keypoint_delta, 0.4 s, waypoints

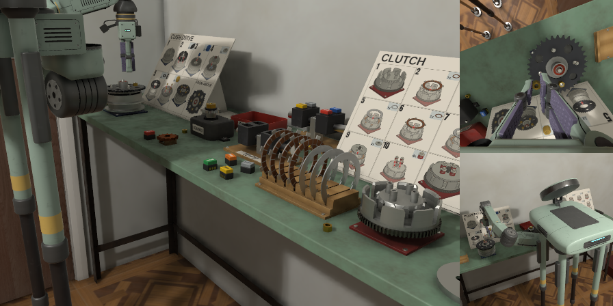R -343 189 1512, 0 100 -1, -31 1 95, 13. Base. Camera 356, 0 31 95, 100 -1 0

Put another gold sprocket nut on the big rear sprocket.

R493517507498501514504500489 B500500500
